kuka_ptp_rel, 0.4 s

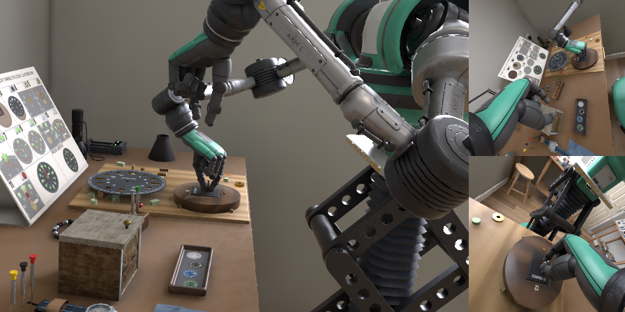R joints 60 32 -72 83 96 -102 -119, 382 -118 829, -2 3 -100, -98 21 2, 0, tips 15 38 124, 16 55 125, 7 45 64, -10 42 56, -22 42 51. L joints 25 55 1 124 85 -92 -15, 401 235 1064, 0 0 -100, -57 82 0, 12, tips 15 -27 125, 15 -66 125, 6 -43 74, -10 -40 66, -21 -39 60. Torso joints 291. Base. Camera 386 1011 1206, -5 -97 -26, -99 3 10

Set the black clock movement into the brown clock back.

R: PTP_REL {A1 -0.13, A2 -0.15, A3 -0.08, A4 -0.42, A5 -0.19, A6 0.14, A7 -0.33}
L: PTP_REL {A1 0.05, A2 -0.01, A3 -0.06, A4 -0.04, A5 -0.01, A6 0.00, A7 -0.01}
L: GRIP(12.8)
